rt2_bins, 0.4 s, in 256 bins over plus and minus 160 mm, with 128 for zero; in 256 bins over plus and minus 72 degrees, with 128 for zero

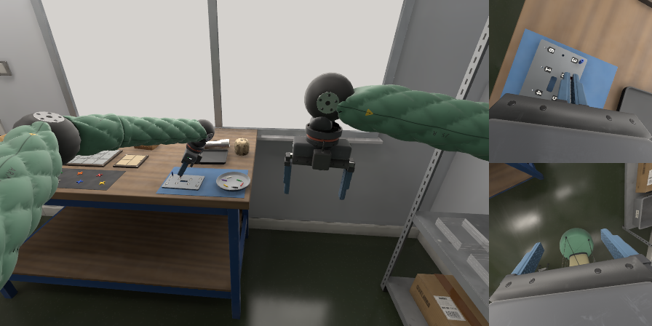R 640 -49 230, 0 0 -100, 0 -100 0, 110. L 974 443 31, -12 49 -86, 97 25 1, 4. Camera 156 18 550, 86 17 -47, 19 -98 0

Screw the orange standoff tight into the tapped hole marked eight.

0 128 128 128 128 128 128 0 126 129 128 127 129 43 254
